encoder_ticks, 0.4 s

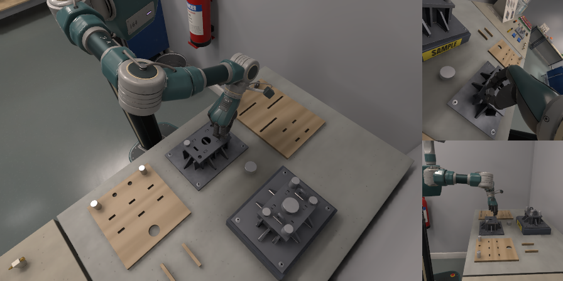R joints 87 21 -108 92 -103 109 -14, 510 -101 958, 1 -3 -100, -8 -100 2, 14, tips 15 31 124, 24 59 125, 7 61 126, -10 43 56, -22 41 51. Torso joints 776. Base. Camera 730 -512 1641, -30 44 -84, 85 53 -2
3043,2288,819,3091,879,3283,1891,14,15,31,124,24,59,125,7,61,126,-10,43,56,-22,41,51,776,0,0,2048

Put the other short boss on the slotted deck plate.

3044,2290,819,3092,877,3280,1890,0,15,43,121,23,54,123,6,54,123,-11,44,55,-21,40,52,776,0,0,2048
